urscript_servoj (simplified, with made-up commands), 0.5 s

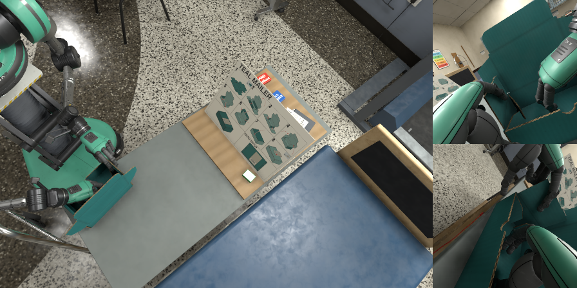R joints 58 55 -74 102 76 -37 -43, 503 -127 19, 30 -3 -95, 21 98 4, 50, tips 15 14 125, 24 79 125, 6 79 125, -10 40 66, -21 39 60. L joints 4 12 -39 118 -34 -50 53, 477 -1 74, 52 -20 -83, -85 -1 -52, 75, tips 15 -2 124, 24 -92 126, 5 -92 125, -10 -41 66, -22 -39 59. Torso joints 239. Base. Camera 910 -120 1141, -11 37 -92, 84 53 12
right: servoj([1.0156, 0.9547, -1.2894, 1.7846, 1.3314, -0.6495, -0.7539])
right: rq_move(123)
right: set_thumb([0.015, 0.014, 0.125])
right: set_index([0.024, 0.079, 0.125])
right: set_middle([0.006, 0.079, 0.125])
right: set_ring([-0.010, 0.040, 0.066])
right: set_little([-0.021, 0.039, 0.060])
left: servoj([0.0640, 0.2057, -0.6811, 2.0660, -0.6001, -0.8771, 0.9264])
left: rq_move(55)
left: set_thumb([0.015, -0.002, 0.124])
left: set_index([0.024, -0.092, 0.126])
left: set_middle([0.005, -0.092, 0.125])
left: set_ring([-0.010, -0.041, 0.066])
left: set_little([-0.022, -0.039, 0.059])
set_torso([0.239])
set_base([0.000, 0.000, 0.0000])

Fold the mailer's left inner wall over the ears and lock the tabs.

right: servoj([1.0015, 0.9393, -1.2996, 1.7561, 1.3504, -0.6383, -0.7870])
right: rq_move(164)
right: set_thumb([0.019, 0.024, 0.124])
right: set_index([0.027, 0.082, 0.126])
right: set_ring([-0.010, 0.041, 0.066])
right: set_little([-0.021, 0.040, 0.060])
left: servoj([0.0961, 0.3100, -0.6200, 2.2041, -0.4037, -0.9596, 0.8945])
left: rq_move(54)
left: set_index([0.023, -0.091, 0.126])
left: set_middle([0.015, -0.093, 0.125])
left: set_ring([-0.010, -0.041, 0.065])
left: set_little([-0.021, -0.039, 0.059])
set_base([0.000, 0.000, -0.0012])
